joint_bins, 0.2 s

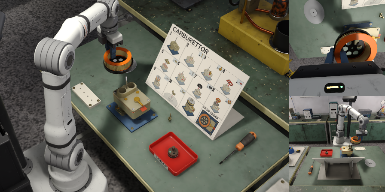R joints -34 4 102 0 74 31, 417 242 230, -1 0 -100, 4 -100 0, 17. Torso joints 352. Base. Camera -184 -829 1292, 40 55 -73, 81 -58 0

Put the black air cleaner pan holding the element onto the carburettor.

142 119 139 128 126 114 0 128 128 128 128
